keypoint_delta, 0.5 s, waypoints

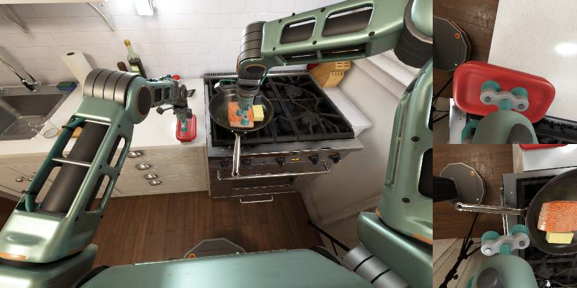R 93 394 422, 0 100 -1, -24 1 97, 40. L -159 564 544, -1 100 0, -7 0 100, 0. Camera 1553, 0 79 61, 100 0 0

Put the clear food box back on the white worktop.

R500500500 L497473501501501499501500499
